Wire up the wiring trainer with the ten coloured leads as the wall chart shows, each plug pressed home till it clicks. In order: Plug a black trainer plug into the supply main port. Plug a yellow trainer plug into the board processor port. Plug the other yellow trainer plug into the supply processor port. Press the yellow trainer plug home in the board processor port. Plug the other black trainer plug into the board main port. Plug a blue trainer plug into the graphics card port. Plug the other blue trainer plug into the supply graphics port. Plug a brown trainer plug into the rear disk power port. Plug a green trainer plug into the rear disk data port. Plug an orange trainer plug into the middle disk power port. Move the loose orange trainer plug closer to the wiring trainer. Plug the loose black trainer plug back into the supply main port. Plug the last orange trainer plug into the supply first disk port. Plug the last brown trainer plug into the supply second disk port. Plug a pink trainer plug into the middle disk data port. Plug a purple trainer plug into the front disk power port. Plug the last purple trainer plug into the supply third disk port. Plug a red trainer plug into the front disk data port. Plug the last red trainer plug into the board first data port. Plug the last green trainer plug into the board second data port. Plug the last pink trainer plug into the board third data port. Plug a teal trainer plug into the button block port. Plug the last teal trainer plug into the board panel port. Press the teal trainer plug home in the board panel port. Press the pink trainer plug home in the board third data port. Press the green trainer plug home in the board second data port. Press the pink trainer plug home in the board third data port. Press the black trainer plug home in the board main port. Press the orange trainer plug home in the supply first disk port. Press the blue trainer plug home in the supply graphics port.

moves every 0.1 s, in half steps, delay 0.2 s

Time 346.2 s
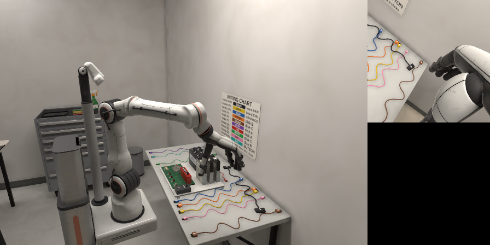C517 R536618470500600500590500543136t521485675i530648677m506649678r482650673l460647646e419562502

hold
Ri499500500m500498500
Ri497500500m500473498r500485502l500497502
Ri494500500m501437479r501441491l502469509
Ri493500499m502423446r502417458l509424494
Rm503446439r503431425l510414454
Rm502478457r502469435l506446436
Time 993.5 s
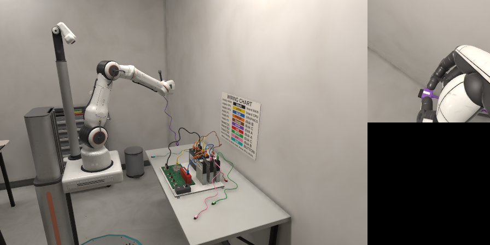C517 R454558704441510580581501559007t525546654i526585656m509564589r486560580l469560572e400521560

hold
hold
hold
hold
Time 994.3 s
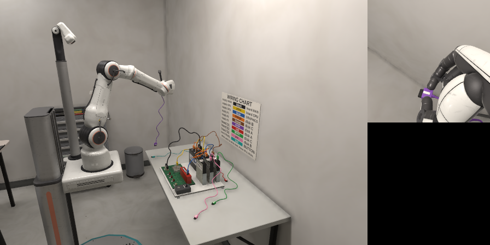C517 R454557704442510581581501559007t525546654i526585656m509564589r486560580l469560572e400521560

hold
hold
hold
hold
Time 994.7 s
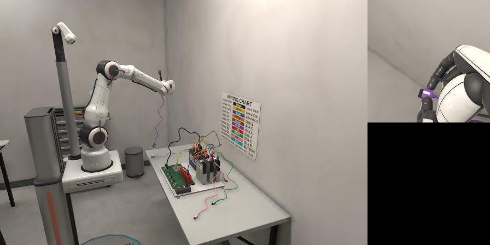C517 R454557704442510581581501559007t525546654i526585656m509564589r486560580l469560572e400521560

hold
hold
hold
hold
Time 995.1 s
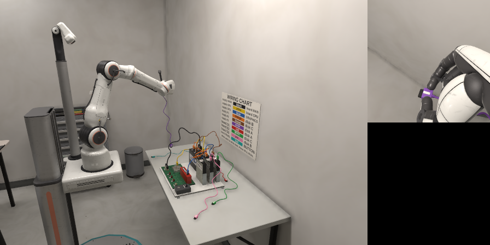C517 R454557704442510581581501559007t525546654i526585656m509564589r486560580l469560572e400521560

hold
hold
hold
hold
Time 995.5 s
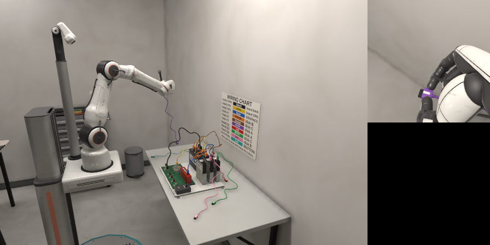C517 R454557704442510581581501559007t525546654i526585656m509564589r486560580l469560572e400521560

hold
hold
hold
hold
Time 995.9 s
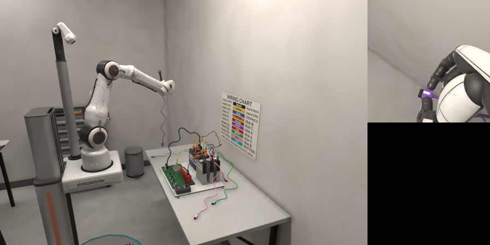C517 R454557704442510581581501559007t525546654i526585656m509564589r486560580l469560572e400521560

hold
hold
hold
hold
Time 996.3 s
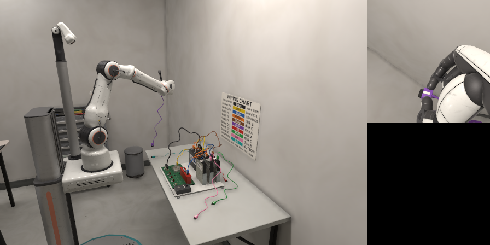C517 R454557704442510581581501559007t525546654i526585656m509564589r486560580l469560572e400521560

hold
hold
hold
hold
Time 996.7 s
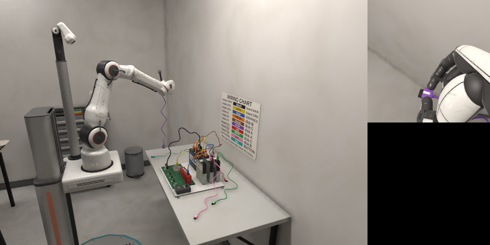C517 R454557704442510581581501559007t525546654i526585656m509564589r486560580l469560572e400521560

hold
hold
hold
hold
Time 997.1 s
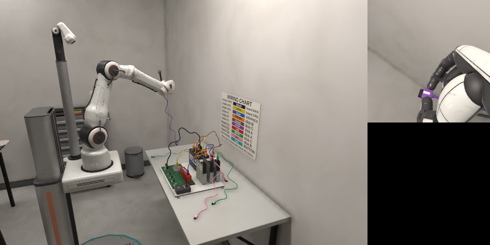C517 R454557704442510581581501559007t525546654i526585656m509564589r486560580l469560572e400521560

hold
hold
hold
hold
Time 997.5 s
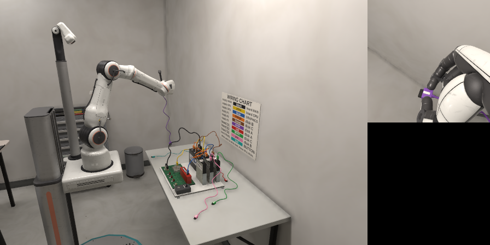C517 R454557704442510581581501559007t525546654i526585656m509564589r486560580l469560572e400521560

hold
hold
hold
hold
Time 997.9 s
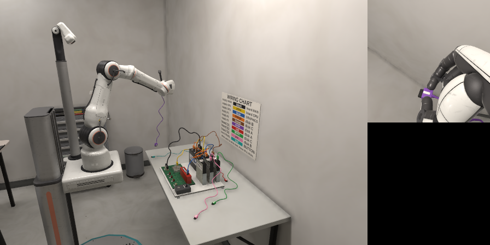C517 R454557704442510581581501559007t525546654i526585656m509564589r486560580l469560572e400521560

hold
hold
hold
hold
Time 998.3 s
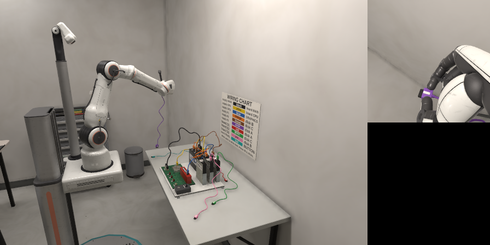C517 R454557704442510581581501559007t525546654i526585656m509564589r486560580l469560572e400521560

hold
hold
hold
hold
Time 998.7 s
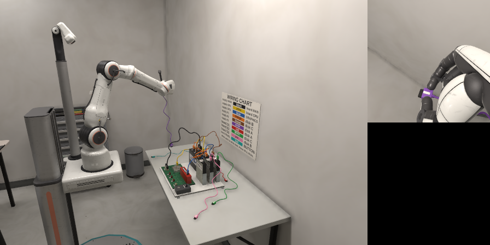C517 R454557704442510581581501559007t525546654i526585656m509564589r486560580l469560572e400521560

hold
hold
hold
hold
